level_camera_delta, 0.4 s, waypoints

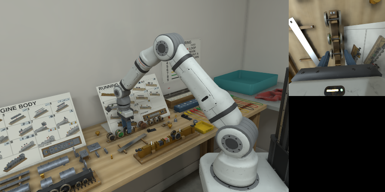R -141 505 924, 0 100 0, -54 0 84, 48. Base. Camera 1403, -3 33 94, 100 9 0

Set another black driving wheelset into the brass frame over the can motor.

R500509500500500500500 B500500500
